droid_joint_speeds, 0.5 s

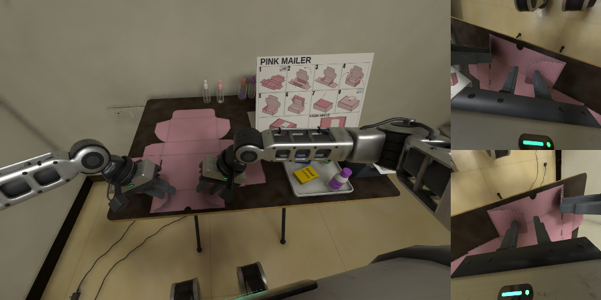R joints 57 38 -85 114 64 -56 81, 359 -12 54, 6 50 -87, 10 86 50, 32. L joints 58 51 -83 109 87 -58 44, 373 104 54, -6 -50 -86, 11 86 -50, 31. Torso joints 380. Base. Head -12 50. Camera 115 -16 513, 63 -13 -77, -21 -98 0

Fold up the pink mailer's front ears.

[-0.03, -0.09, -0.08, -0.13, -0.06, 0.07, 0.00, 0.71, -0.07, -0.08, -0.04, -0.08, -0.09, 0.06, 0.00, 0.71, -0.003, 0.000, 0.000, 0.000, 0.00, 0.00]
